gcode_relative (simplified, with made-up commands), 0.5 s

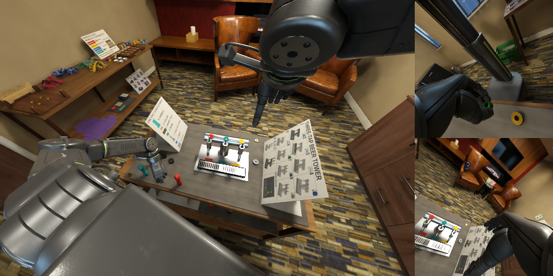R 407 57 569, 0 0 -100, 100 0 0, 81, tips 13 -10 103, 18 89 104, 3 90 105, -11 90 102, -24 88 86. L 259 406 75, 0 1 -100, 56 83 1, 10, tips 13 -27 104, 20 -49 105, 5 -49 106, -9 -34 51, -17 -33 46. Base. Camera 120 41 774, 56 31 -77, 49 -87 0

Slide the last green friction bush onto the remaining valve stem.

T1 G91 G1 X0.0 Y-0.2 Z0.0
T2 G91 G1 X71.5 Y-68.9 Z84.8 A0.2 B0.1 C18.6 S0.0
T2 M100 (thumb) 0.0 -2.5 -0.5
T2 M100 (index) -0.2 1.0 0.4
T2 M100 (middle) 0.1 1.2 -0.2
T2 M100 (ring) 0.4 -1.4 -2.6
T2 M100 (little) -0.9 -1.9 -3.2
